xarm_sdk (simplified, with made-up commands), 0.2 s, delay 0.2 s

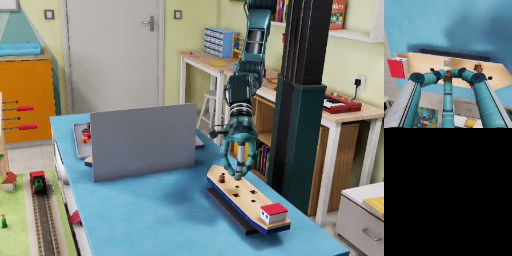R 329 561 128, 3 12 -99, -22 -97 -12, 12, tips 0 -13 152, 13 7 152, -12 7 152. Base. Camera 690 1544 624, -21 -92 -34, -98 21 3
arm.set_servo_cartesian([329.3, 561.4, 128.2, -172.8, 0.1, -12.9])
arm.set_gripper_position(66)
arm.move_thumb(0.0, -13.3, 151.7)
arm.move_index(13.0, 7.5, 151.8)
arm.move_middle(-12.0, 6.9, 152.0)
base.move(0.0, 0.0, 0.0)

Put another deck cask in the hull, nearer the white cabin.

arm.set_servo_cartesian([332.9, 574.4, 111.3, -172.5, 0.1, -13.0])
arm.set_gripper_position(0)
arm.move_thumb(0.0, -4.5, 147.4)
arm.move_index(-0.3, -0.1, 144.3)
arm.move_middle(0.8, -0.7, 144.2)
